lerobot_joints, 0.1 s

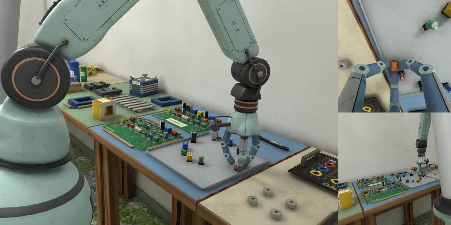R joints 11 29 108 3 33 -66, 438 -93 28, 0 0 -100, 61 80 0, 24, tips 0 -20 147, 17 10 146, -18 10 146. Torso joints 222. Base. Camera -108 -641 411, 48 82 -31, 87 -49 3
{"j1.pos": 11.2, "j2.pos": 29.5, "j3.pos": 108.4, "j4.pos": 3.2, "j5.pos": 32.6, "j6.pos": -66.4, "grip.pos": 17, "thumb_x.pos": 0.0, "thumb_y.pos": -20.0, "thumb_z.pos": 146.6, "index_x.pos": 17.4, "index_y.pos": 9.8, "index_z.pos": 146.5, "middle_x.pos": -17.8, "middle_y.pos": 10.3, "middle_z.pos": 146.1, "t1.pos": 222.0, "forward.pos": 0.0, "left.pos": 0.0, "turn_left.pos": 0.0}

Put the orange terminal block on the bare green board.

{"j1.pos": 11.1, "j2.pos": 29.8, "j3.pos": 108.5, "j4.pos": 3.3, "j5.pos": 32.2, "j6.pos": -66.5, "grip.pos": 17, "thumb_x.pos": 0.0, "thumb_y.pos": -19.6, "thumb_z.pos": 146.2, "index_x.pos": 16.9, "index_y.pos": 10.0, "index_z.pos": 146.1, "middle_x.pos": -17.9, "middle_y.pos": 10.4, "middle_z.pos": 146.1, "t1.pos": 222.0, "forward.pos": 0.0, "left.pos": 0.0, "turn_left.pos": 0.0}
